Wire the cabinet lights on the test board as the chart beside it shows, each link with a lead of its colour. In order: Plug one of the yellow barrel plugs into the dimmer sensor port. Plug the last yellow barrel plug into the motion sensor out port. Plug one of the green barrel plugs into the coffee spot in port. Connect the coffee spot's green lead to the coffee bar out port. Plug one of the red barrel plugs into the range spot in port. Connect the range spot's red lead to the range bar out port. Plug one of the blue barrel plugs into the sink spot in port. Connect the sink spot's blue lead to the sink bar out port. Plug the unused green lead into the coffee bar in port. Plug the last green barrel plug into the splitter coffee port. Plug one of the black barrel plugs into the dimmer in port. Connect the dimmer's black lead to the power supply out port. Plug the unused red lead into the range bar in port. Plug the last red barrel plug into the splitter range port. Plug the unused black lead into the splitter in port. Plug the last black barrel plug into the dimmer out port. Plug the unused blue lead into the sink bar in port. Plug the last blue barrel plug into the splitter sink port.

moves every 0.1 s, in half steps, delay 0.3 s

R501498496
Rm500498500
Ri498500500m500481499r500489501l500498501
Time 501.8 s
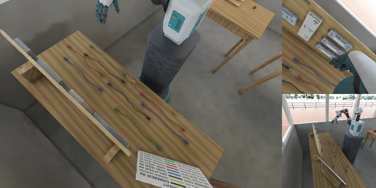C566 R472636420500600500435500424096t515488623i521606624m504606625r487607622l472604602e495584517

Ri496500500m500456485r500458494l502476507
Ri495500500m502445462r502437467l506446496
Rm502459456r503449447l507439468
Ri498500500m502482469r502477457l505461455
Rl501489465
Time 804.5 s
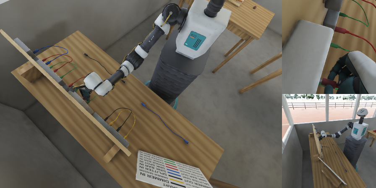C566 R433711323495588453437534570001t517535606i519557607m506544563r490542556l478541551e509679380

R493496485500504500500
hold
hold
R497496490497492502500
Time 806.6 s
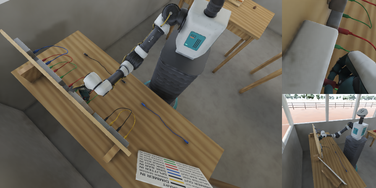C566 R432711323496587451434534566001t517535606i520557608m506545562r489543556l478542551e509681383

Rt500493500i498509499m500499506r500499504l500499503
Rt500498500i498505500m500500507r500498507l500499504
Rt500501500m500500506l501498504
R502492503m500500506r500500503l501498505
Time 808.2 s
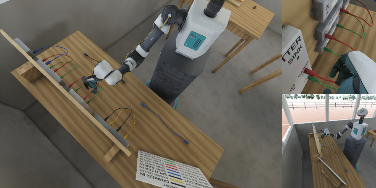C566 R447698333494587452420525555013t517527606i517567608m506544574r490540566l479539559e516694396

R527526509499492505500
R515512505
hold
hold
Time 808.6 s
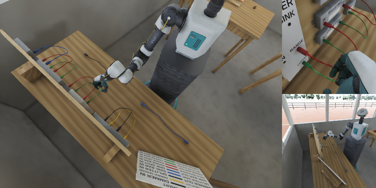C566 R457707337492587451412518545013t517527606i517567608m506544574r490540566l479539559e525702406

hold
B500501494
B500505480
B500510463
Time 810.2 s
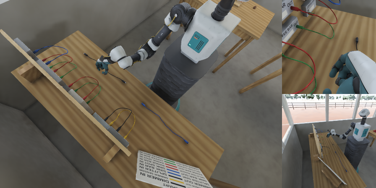C566 R452708372480587454427518566013t517527606i517567608m506544574r490540566l479539559e536702421

hold
hold
R504500501500496500500
R509502503501490501500
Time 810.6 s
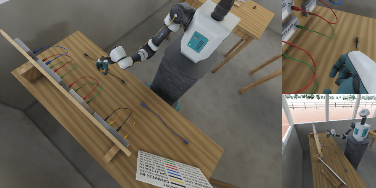C566 R453708372480587454427518566013t517527606i517567608m506544574r490540566l479539559e536702421

R514506505501484501500
R519510507501476501500
R523516508503468503500
R526518511503464503500
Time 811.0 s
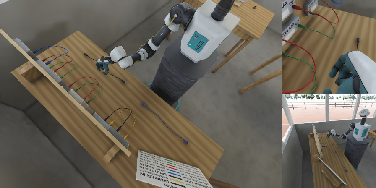C566 R454709372482587454424517562013t517527606i517567608m506544574r490540566l479539559e537703424

R527520512502464504500
R526520511502464504500
R527518509502464504500
R527518509502462504500
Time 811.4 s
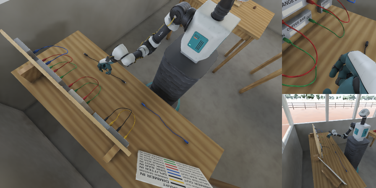C566 R459713374492588453411515542013t517527606i517567608m506544574r490540566l479539559e539703438

R526520508500462503500
R526520508501464501500
R526520508502464504500
R526520508502464504500
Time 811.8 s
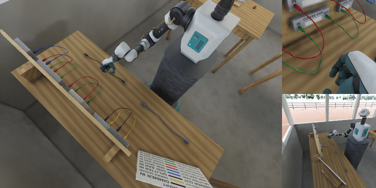C566 R465718377502588453402511516013t517527606i517567608m506544574r490540566l479539559e539700454

R526520508500462503500
R526520508499464504500
R524520509499464504500
R526520508499464504500
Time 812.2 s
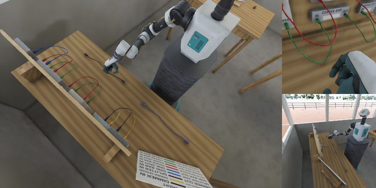C566 R470723379513589456401509489013t517527606i517567608m506544574r490540566l479539559e538693467

R526520508499464504500
R526520508499464504500
R524520506500464503500
R526520508500462503500
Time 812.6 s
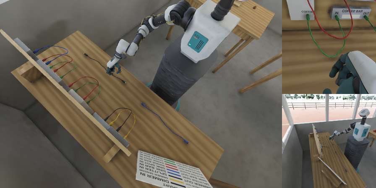C566 R476728381522589460407505462013t517527606i517567608m506544574r490540566l479539559e536685477

R526520508499462504500
R524520507497464503500
R523518505497468503500
R520514505499472504500
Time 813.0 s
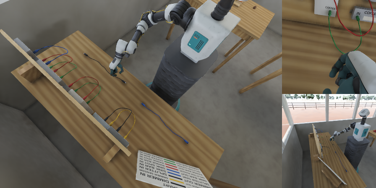C566 R482733384529590467421503438013t517527606i517567608m506544574r490540566l479539559e533680481

R514510502500480503500
R510504501500488500500
R506500500500494500500
R501498499500498500500
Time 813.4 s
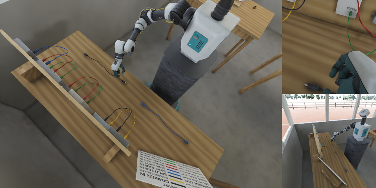C566 R486737386534590472437500422013t517527606i517567608m506544574r490540566l479539559e531678482

hold
hold
R503498497
hold
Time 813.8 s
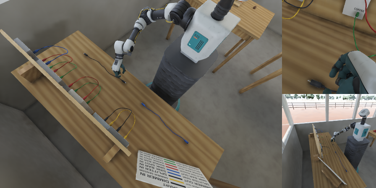C566 R487738386535590474440500420013t517527606i517567608m506544574r490540566l479539559e531677482

R503502497
R504506493
R507514484
R511526477
R514534474
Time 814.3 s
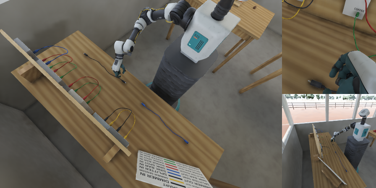C566 R487738386535590474440500420013t517527606i517567608m506544574r490540566l479539559e532679481

R514538474
R511536477
R508534486
R504528493
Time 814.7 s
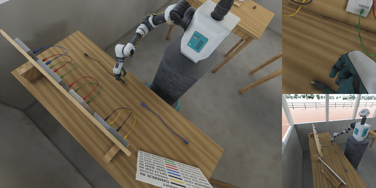C566 R489745381535590474440500420013t517527606i517567608m506544574r490540566l479539559e539691473

R501522496
R501516499
R501510499
R501504499
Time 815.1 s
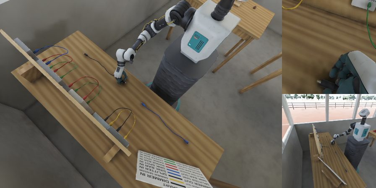C566 R491752379535590474440500420013t517527606i517567608m506544574r490540566l479539559e543696467

hold
Rt500500501
R500504500501500499500
hold
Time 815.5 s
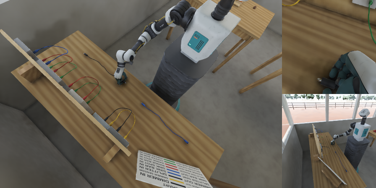C566 R491754378535590473440499420013t517527606i517567608m506544574r490540566l479539559e544696467

hold
R503504500t500505500i501495500
hold
hold
Ri500496500
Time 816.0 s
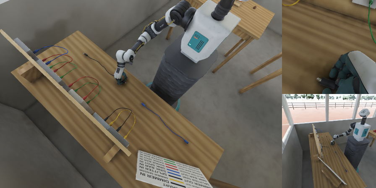C566 R491754379535590474441500420012t518528606i517566607m506544574r490540566l479539559e543696467

Ri500496501
Rt499498501i500496501
Rt499497501i500496501
Ri500495500
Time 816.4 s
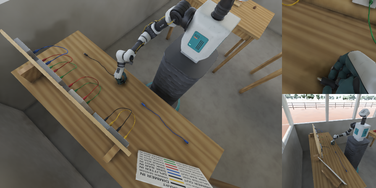C566 R491754379535590474440500420005t518532606i518560607m506544574r490540566l479539559e543696467

Rt499501500i500499500
Rt500506498i501497498m500500498r500501498l500500499
Rt500510496i501495496m500500497r500500497l500500497
Ri501493496m500500497l501500497
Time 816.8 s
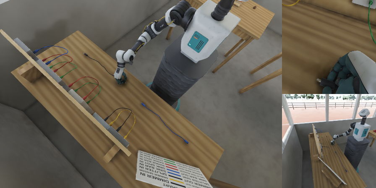C566 R490754378535590474440500420005t518530606i519557608m506544574r490540566l479539559e543696466

Rt500508497i501492496m500500497r500500497l501501497
Rm500500497r500500497l501501497
Rm500500497
Rm500500497r500501497l500500498
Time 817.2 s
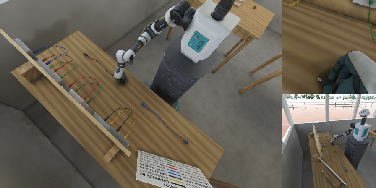C566 R491754379535590474440500420001t518534605i519557607m506544571r490540563l479539556e544696466

hold
R500498500m500500497r500501497l500500498
R501488499
R501470499499500499500m500500497r500501498l500501498
R501448499496500496500t500504498i501494498
